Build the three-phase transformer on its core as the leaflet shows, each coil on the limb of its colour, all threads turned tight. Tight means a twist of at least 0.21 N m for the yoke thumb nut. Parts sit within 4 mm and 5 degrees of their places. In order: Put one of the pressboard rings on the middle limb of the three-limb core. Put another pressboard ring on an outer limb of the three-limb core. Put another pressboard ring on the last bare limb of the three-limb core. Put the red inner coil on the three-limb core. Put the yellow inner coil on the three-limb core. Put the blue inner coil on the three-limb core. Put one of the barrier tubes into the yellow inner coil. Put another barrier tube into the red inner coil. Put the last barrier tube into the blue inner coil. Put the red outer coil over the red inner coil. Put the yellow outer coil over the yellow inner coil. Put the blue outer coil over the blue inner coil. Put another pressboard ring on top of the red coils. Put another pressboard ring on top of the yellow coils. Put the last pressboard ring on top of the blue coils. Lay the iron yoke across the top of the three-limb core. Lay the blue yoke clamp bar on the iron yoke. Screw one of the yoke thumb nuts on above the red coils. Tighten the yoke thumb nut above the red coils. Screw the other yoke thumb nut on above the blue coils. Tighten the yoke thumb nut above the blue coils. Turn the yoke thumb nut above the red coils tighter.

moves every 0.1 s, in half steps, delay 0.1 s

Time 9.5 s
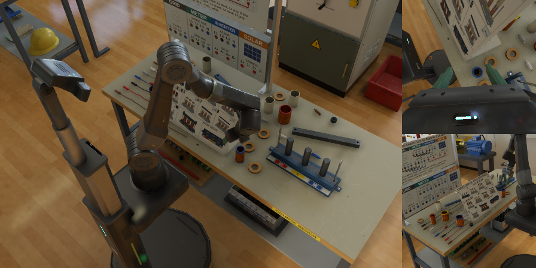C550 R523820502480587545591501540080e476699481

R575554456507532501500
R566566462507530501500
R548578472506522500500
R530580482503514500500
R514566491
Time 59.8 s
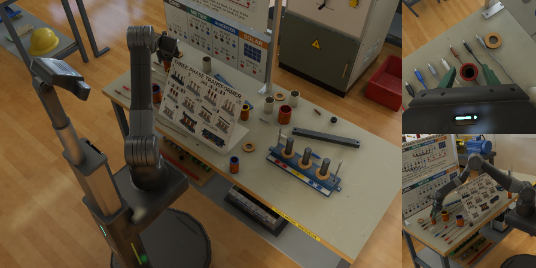C550 R437844662483584552595500532063e431732563

hold
R500496497500500500464
hold
hold
hold
hold
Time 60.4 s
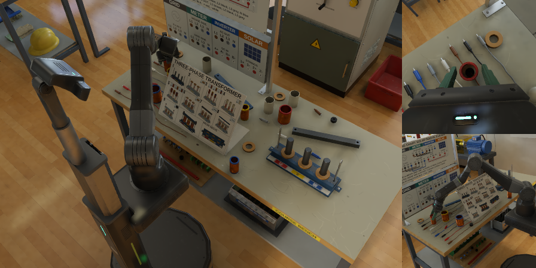C550 R437844662483584552595500532040e431732563

hold
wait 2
R510478496
R523458491501500501500
R549444481503502503500
R571442471501506501500
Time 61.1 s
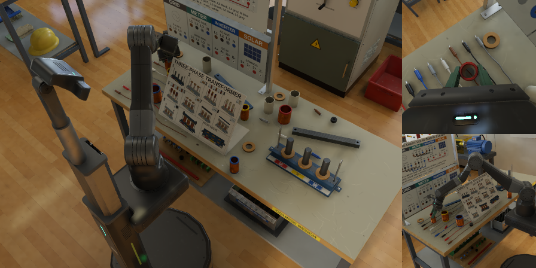C550 R441838661482583552595500532040e434728559

R585446460503508500500
R587452452501508499500
R589456442499506499500
R586460433497504500500
R583466428497504500500
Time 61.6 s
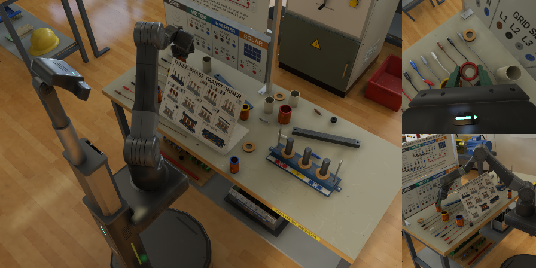C550 R464826648486583553597500526040e445717548

R580468425496502499500
R577470422496502499500
R577472419
R577474419496502499500
R577476419
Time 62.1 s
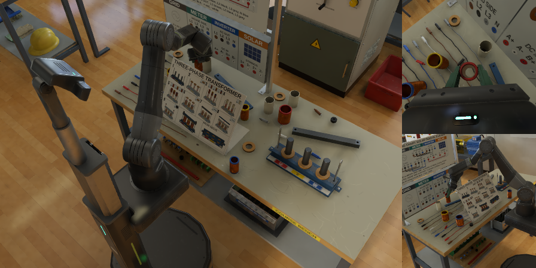C550 R485818628487585551597500524040e454709535

R576478418496500499500
R576480418
R577482419497500500500
R577482419496500499500
R577482419
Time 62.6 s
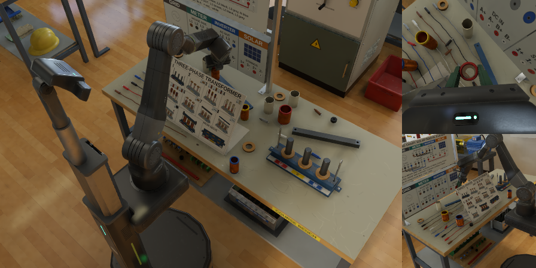C550 R506814606488587549597501523040e462705523

R577482419499498499500
R579484420497498500500
R579484420496498499500
R579484420
R579484420499498499500
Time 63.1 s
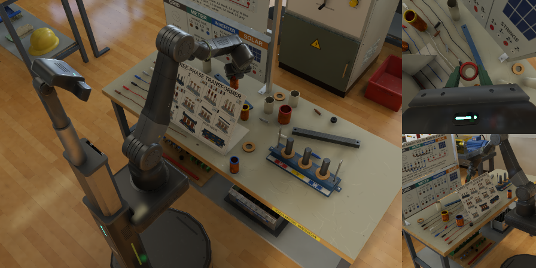C550 R527809585488588546597500525040e471704514

R580486422497498500500
R577488422497496500500
R576488421499496499500
R575486419501494499500
R573488418501494499500
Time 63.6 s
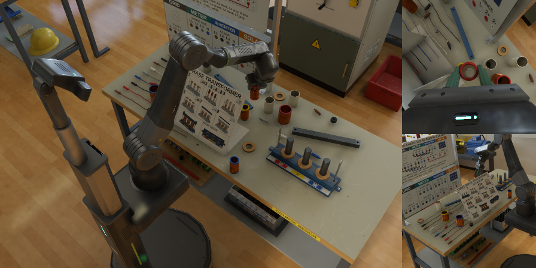C550 R549806563487589544596500528040e482707507

R573488418501494501500
R570488418501494501500
R568488415503494500500
R563490413504492501500
R560490411504492501500
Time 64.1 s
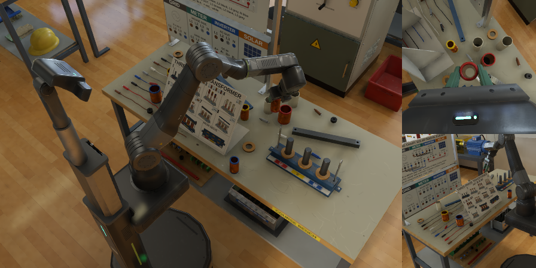C550 R569804540483587546594500534040e496714498

R553490406504490501500
R542490401506488500500
R519502401507488501500
R500512407506488503500
R488518429503490503500
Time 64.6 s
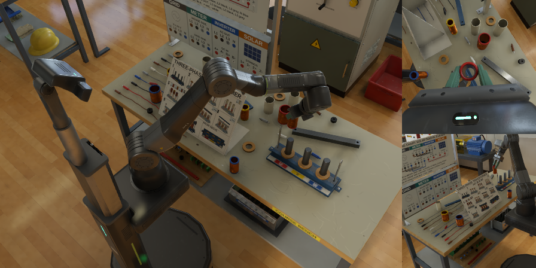C550 R580804514477584548590500543040e506720486

R489514455501492501500
R490508479
hold
hold
hold
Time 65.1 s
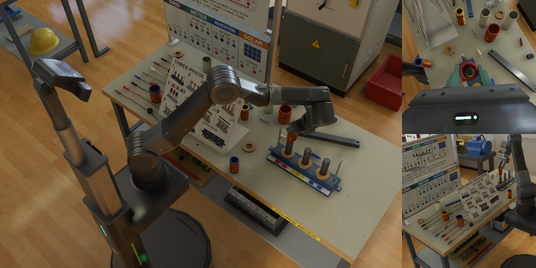C550 R578807506474584548588501548040e507721483

hold
hold
R494496503
hold
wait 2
R496508499501500499500
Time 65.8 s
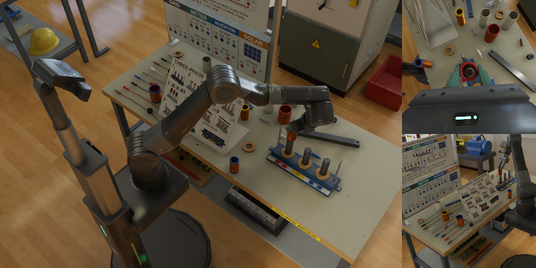C550 R578807506474584548588501548040e506721483

R494518497
R494524497
R497528500
R497542500
R497554500
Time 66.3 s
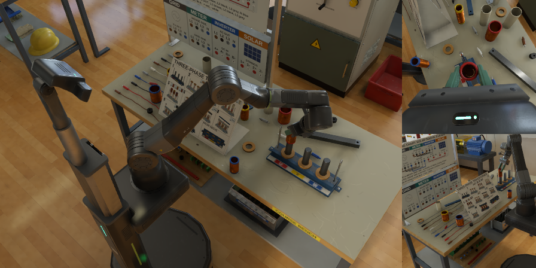C550 R577814506474584548588500548040e509723483

R497560500
R497558500
R497546500
R497534500
R497522500
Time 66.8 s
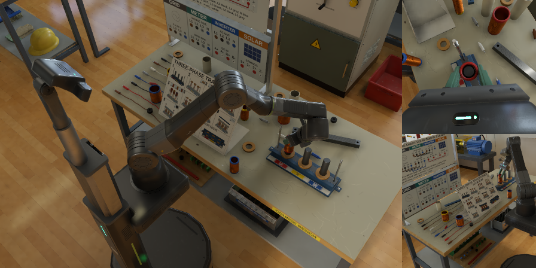C550 R577829506474584548588500548040e514729484

R497516500
R497508500
hold
hold
R497500500500500500510
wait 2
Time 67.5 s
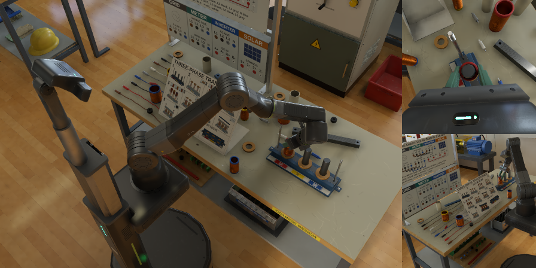C550 R577832506474584548588500548040e515730484

hold
hold
hold
R497484500
R497464500
